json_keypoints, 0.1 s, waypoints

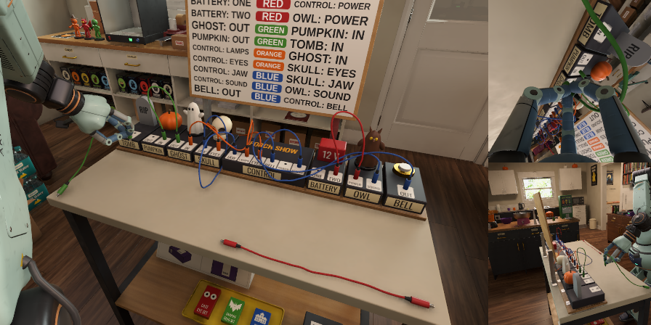R 472 319 131, 64 -16 -75, 75 -5 65, 1, tips 0 -6 142, 10 2 144, -10 2 144. Base. Camera -41 -224 491, 77 30 -56, 36 -93 0
{"arm": {"points": [395.6, 338.2, 221.1, 464.3, 319.1, 124.0, 480.4, 318.0, 138.0], "thumb": [0.0, -5.8, 141.5], "index": [10.1, 1.7, 143.5], "middle": [-9.9, 1.8, 143.5]}, "base": [0.0, 0.0, 0.000]}

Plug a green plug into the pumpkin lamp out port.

{"arm": {"points": [416.4, 361.5, 208.5, 494.4, 343.3, 118.5, 507.7, 339.7, 133.0], "thumb": [0.0, 1.4, 137.0], "index": [-8.8, -4.0, 132.1], "middle": [9.0, -4.1, 132.0]}, "base": [-0.3, -0.4, 0.000]}
